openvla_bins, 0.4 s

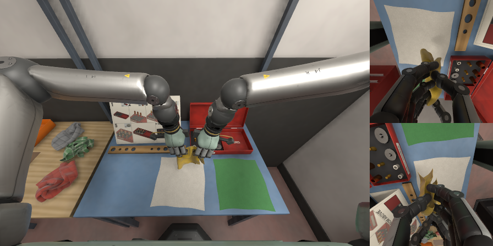R 66 126 537, -19 68 71, -7 71 -70, 1, tips 0 -9 145, 23 -1 145, 0 10 148, -23 1 146. L -17 123 542, 19 70 69, 7 -71 70, 0, tips 0 8 144, 23 6 144, 0 -9 148, -23 4 144. Base. Head 0 45. Camera 672, 0 -70 -71

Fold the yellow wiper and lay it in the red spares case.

129 128 128 128 128 128 0 128 128 128 128 128 128 128 128 128 128 128 128 129 128 128 128 128 128 0 128 128 128 128 128 128 128 128 128 128 128 128 123 45 120 128 128
